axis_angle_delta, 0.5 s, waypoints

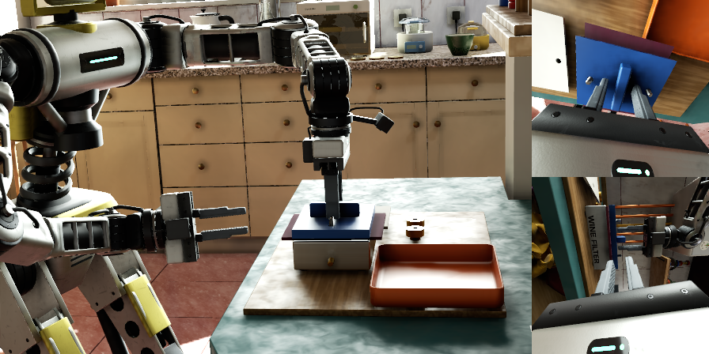R 379 -28 83, 88 48 5, -14 15 98, 20. L 511 51 95, 0 0 -100, 31 -95 0, 42. Base. Camera 1087 -1208 469, -47 85 -22, 88 47 -6

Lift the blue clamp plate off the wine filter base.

right position: 0.0 0.0 0.0
left position: 0.0 0.0 0.0; gripper: 0.0
base: 0.0 0.0 0.0
